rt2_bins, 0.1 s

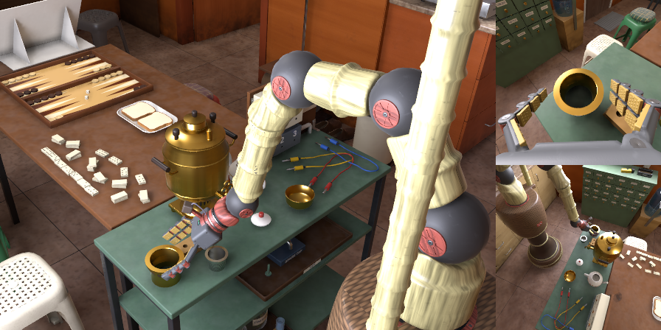R 621 290 70, 35 62 -70, 87 -49 0, 128. Camera -384 671 1125, 69 -43 -58, -52 -86 2

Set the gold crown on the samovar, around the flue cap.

0 128 129 127 128 128 128 7
